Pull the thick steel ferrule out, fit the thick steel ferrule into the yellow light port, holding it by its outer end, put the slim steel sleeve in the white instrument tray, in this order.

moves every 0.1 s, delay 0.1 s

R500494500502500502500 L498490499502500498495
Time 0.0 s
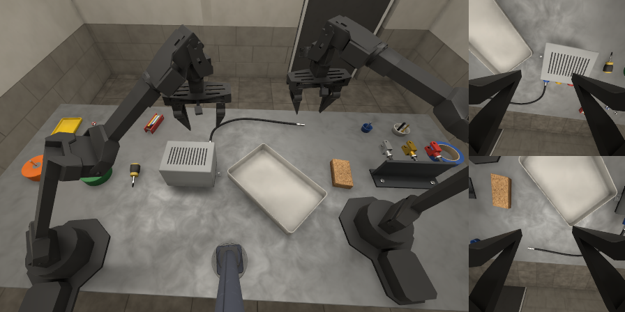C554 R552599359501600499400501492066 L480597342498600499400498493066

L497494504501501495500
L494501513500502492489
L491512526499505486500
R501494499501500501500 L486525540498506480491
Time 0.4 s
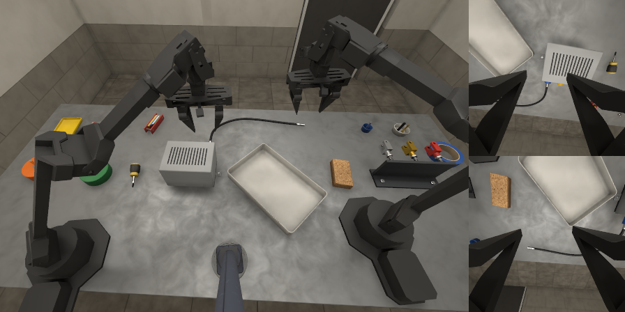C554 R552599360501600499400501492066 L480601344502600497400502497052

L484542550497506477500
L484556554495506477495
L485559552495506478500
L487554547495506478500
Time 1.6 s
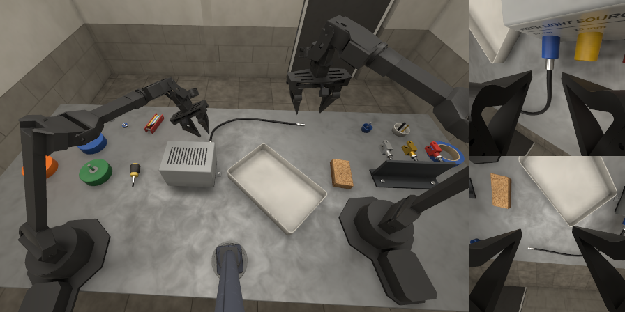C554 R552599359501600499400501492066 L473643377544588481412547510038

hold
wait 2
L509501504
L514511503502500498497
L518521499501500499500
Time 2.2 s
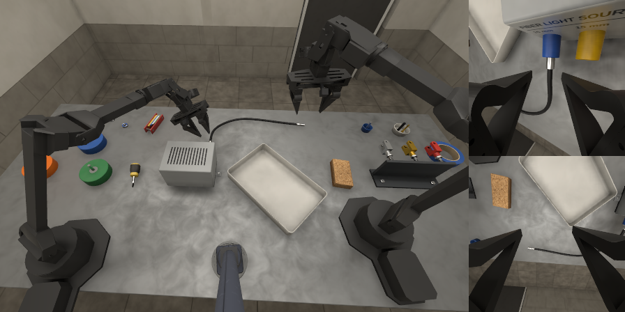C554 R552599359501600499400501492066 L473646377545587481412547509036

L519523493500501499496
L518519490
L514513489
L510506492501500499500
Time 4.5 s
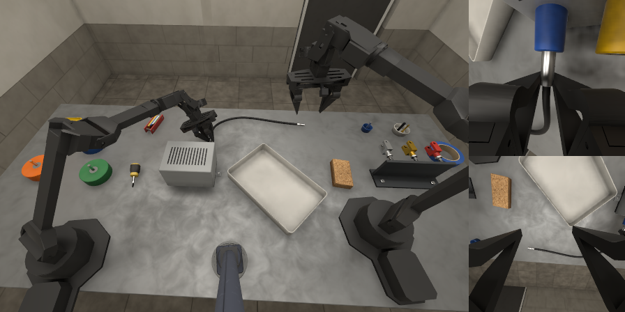C554 R552599359501600499400501492066 L478656381544588481411546508012

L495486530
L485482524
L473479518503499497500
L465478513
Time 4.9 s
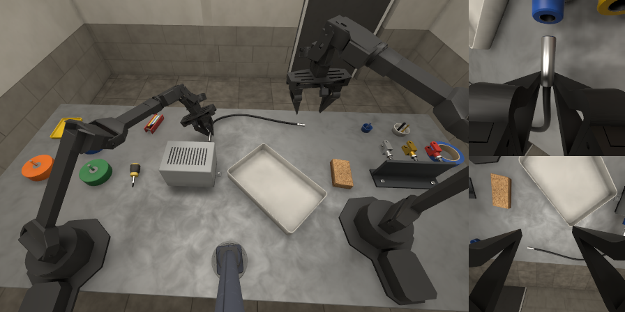C554 R552599359501600499400501492066 L476656387544588480411546508014

L464476509504500496500
L476473502
L489474494
L500477489504501497500
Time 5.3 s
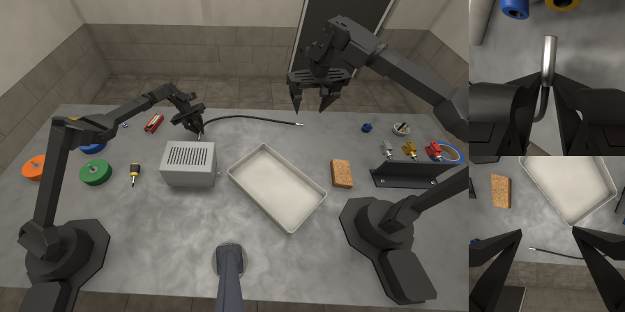C554 R552599359501600499400501492066 L465656389544587480412546508012

L505477490
L506478493
L506477497
hold
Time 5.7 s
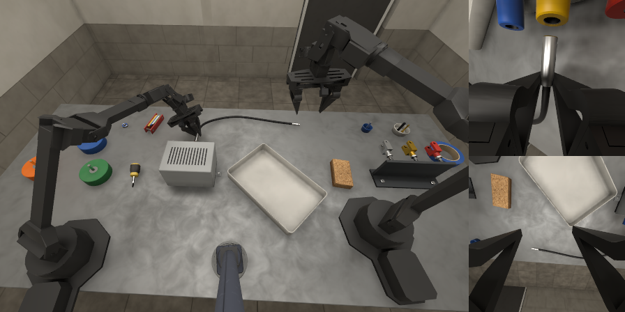C554 R552599359501600499400501492066 L465656385544587479412546508012

hold
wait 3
L505478500
L505479497
L505480495
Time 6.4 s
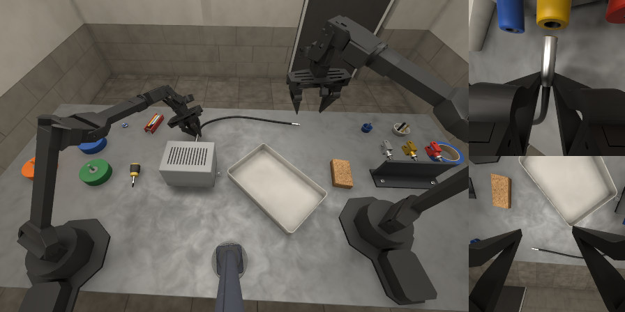C554 R552599359501600498400501492066 L465656385544587479412546508012

R500493500 L505479495
L505479495
L505479496
L505479497
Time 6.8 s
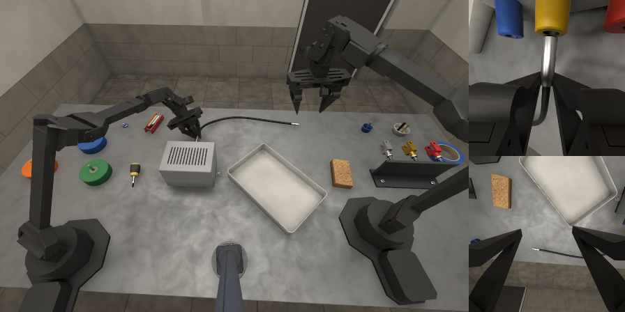C554 R552599359502600498400501492066 L465657383544587480412546508012

L505478497
hold
L505478499
hold
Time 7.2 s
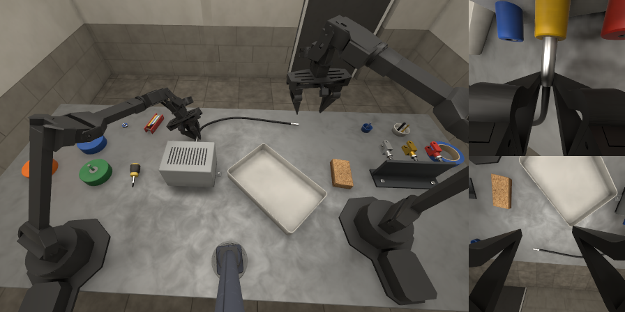C554 R552599359502600498400501492066 L465657382544587480412546508012

hold
L505479497504500497500
L505479495504498497500
L506480492
L507480491
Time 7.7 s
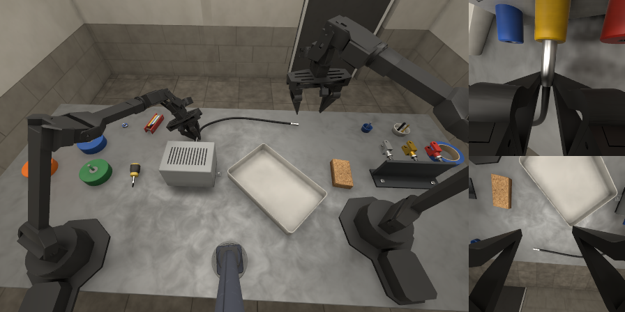C554 R552599359502600498400501492066 L464657381545587481412547507012

L508481490504500498500
L508481489505501498500
L508481486
L509482484
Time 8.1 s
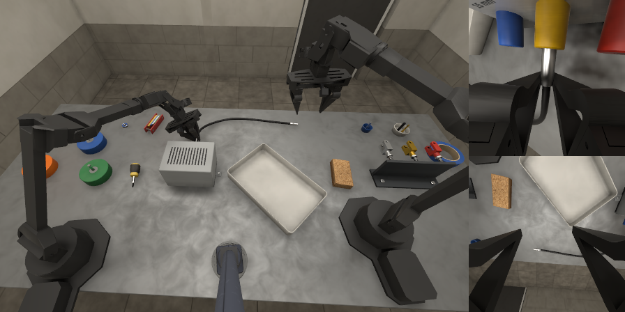C554 R552599359502600498400501492066 L464656379545588483412547506012

L509482482
L510483481
L511484478501504498500
L512484475500506499500
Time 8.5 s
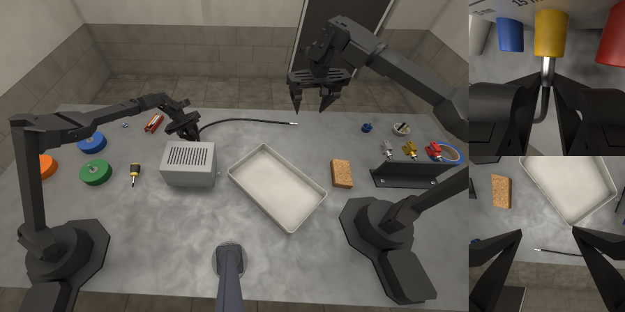C554 R552599359502600498400501492066 L464656378546588487412547506012

L512484476499506499500
hold
hold
hold
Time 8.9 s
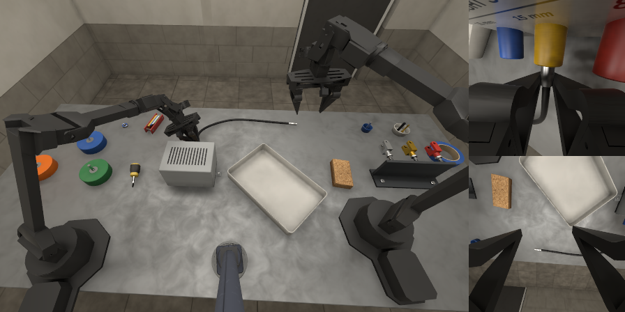C554 R552599359502600498400501492066 L464656375545588485412547507012

hold
L506485499502501498500
L501486509502499498500
L499485512503498498500
L498485514
hold
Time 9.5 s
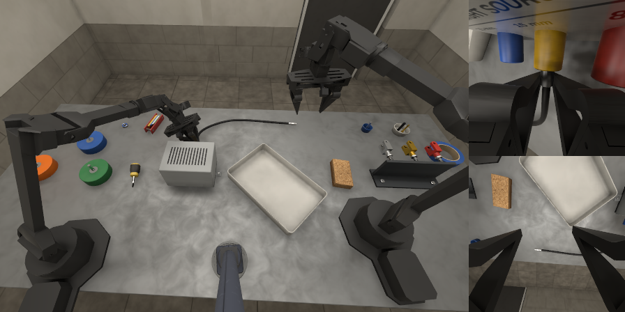C554 R552599359502600498400501492066 L464656375545588484412546507012

hold
R502504509501494501497 L499485513503497498514
R506515520501487500490 L500486511503498498526
R511527536501476500500
R516533550501468500493 L501486507
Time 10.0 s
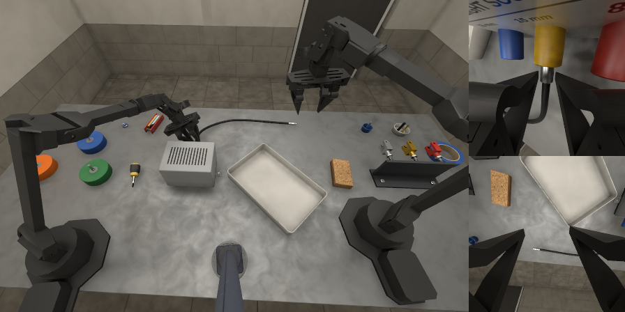C554 R552602362502600499402501483056 L463656376545588485412546506031

R517535558503463500500 L499475509504499498500
R516536562504461501494 L495462513505499497500
R514537563505461501500 L490448516506499499500
R512538563504460501495 L486434517507499501500
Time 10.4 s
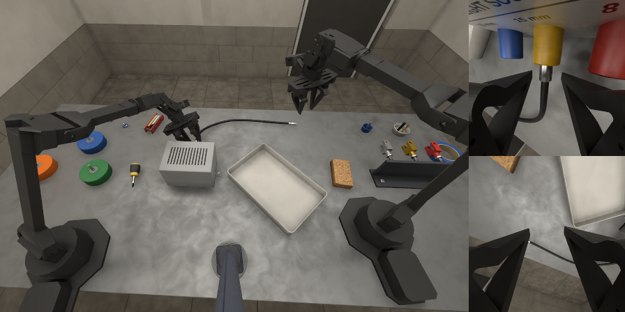C554 R557614379502600500417502444043 L463654376544588484411546506038

R511540563504461501500 L486425513509499505500
R510543561504461501500 L488420507509500508500
R510544556504464501500 L490418504510500510500
R509545550504467501500 L491419502510501511500
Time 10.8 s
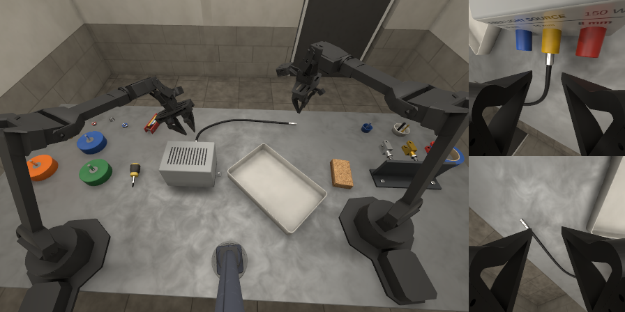C554 R561630397502600502451503413038 L457639379537592488408538507038

R507545542504471501500 L493429501509501509500
R505543536504474502497 L495441500508501506500
R503535529504480502497 L497456500
R501524522503486502500 L499467500506500500500
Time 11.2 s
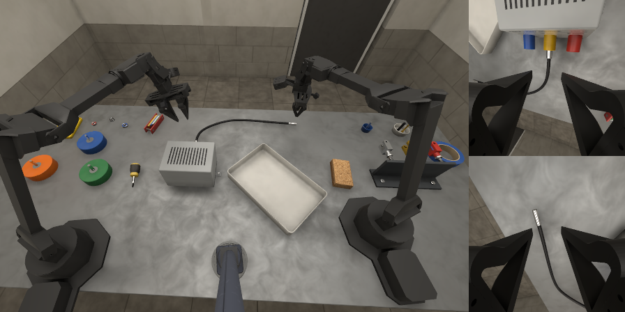C554 R564647408501600503482504402035 L454624380526596492404527509038

R500511516503492501500
L503476500
hold
hold
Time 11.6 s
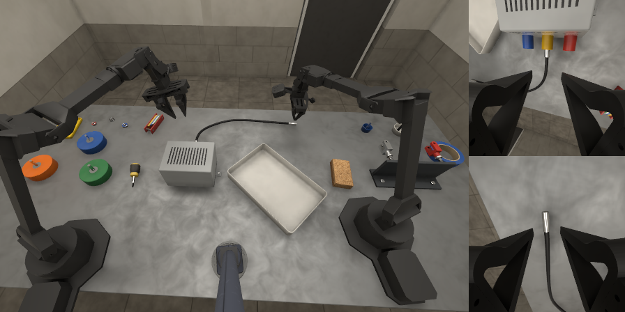C554 R564654411500600504491504400035 L454622380524597492404525509038

hold
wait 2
R500501504503500501500
R501511503503501500500
R502519501
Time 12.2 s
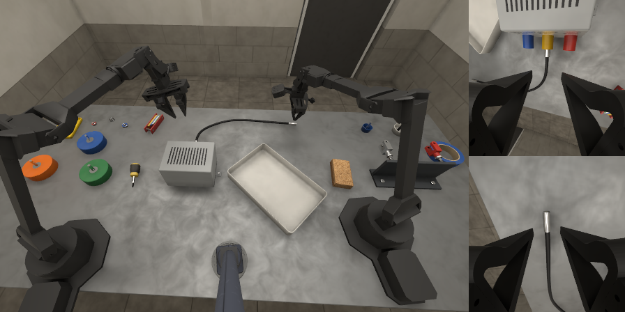C554 R564654412500600505491505400035 L454622380524597492404525509038

R502521500501502500497
R501518500
R500514501
R500508502
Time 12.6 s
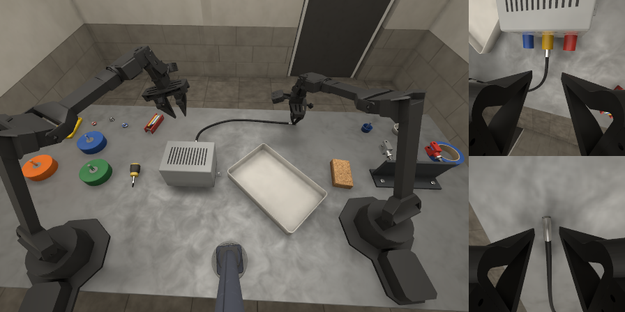C554 R565662411501600505491505401032 L454622380524597492404525509038

hold
hold
R500496502502501501488
hold
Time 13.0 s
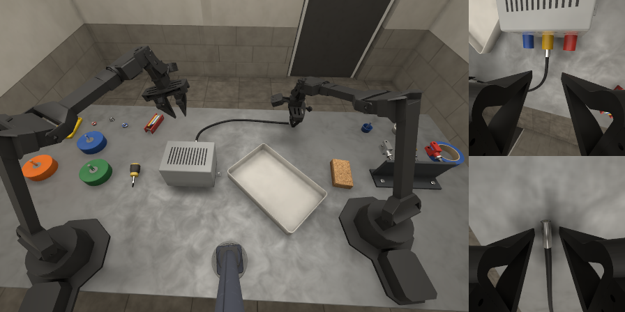C554 R565664411501600505491505401032 L454622380524597492404525509038

hold
hold
R500495502501500500491
hold
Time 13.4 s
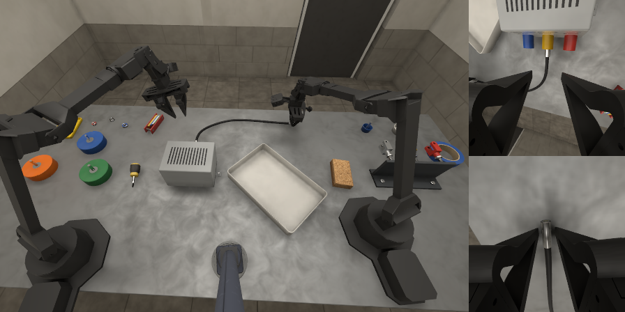C554 R565664411500600505491505401017 L454622380524597493404525509038

hold
hold
R500495503501500500487
hold
